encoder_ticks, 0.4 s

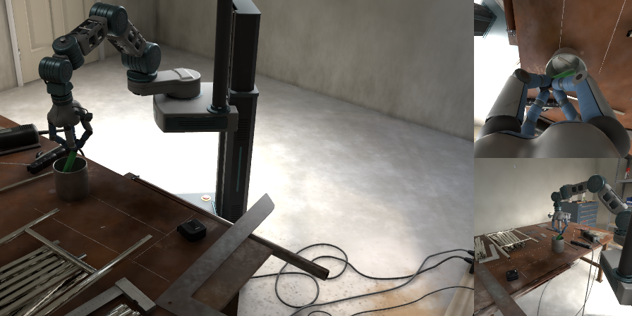R joints -17 -41 39 74 -4 75 57, 439 423 172, -9 -11 -99, 99 8 -10, 11, tips 0 -18 155, 11 0 152, 0 12 152, -22 0 156. Torso joints 537. Camera 235 1926 1002, -18 -84 -50, -98 17 7
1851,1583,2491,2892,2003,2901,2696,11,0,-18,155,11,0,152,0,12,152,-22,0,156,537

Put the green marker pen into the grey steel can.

1831,1615,2571,2861,1998,2866,2687,0,0,-10,151,6,0,148,0,7,149,-7,0,148,537
